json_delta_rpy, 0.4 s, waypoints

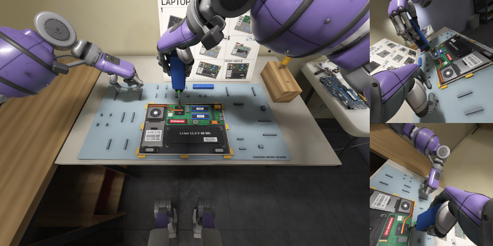R 486 24 186, 12 -3 -99, 40 92 2, 36, tips 4 19 123, 21 66 125, 6 72 125, -12 71 122. L 517 200 80, 0 0 -100, -17 99 0, 4, tips 17 -33 107, 18 -61 108, 7 -43 74, -10 -40 66. Base. Head 0 60. Camera 181 0 422, 50 0 -87, 0 -100 0

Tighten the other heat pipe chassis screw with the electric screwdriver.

{"right": {"position": {"x": 0.5, "y": -1.4, "z": -2.6}, "rotation": {"roll": -0.6, "pitch": 0.4, "yaw": -1.7}, "grip": 0.21, "thumb": {"thumb_x": 24.3, "thumb_y": 46.2, "thumb_z": -18.3}, "index": {"index_x": -1.3, "index_y": -17.7, "index_z": -5.5}, "middle": {"middle_x": -1.1, "middle_y": -14.5, "middle_z": -3.8}, "ring": {"ring_x": 0.7, "ring_y": -8.1, "ring_z": -1.9}}, "left": {"position": {"x": 0.1, "y": 0.0, "z": -0.1}, "rotation": {"roll": 0.2, "pitch": -0.3, "yaw": 0.5}, "thumb": {"thumb_x": -0.1, "thumb_y": -0.1, "thumb_z": 0.0}, "index": {"index_x": 0.0, "index_y": 0.1, "index_z": -0.1}, "middle": {"middle_x": 0.0, "middle_y": -0.1, "middle_z": 0.2}, "ring": {"ring_x": 0.0, "ring_y": 0.0, "ring_z": 0.1}}, "base": {"forward": 0.4, "left": -0.3, "turn_left": 0.0}, "head": {"pan": -0.9, "tilt": -0.6}}
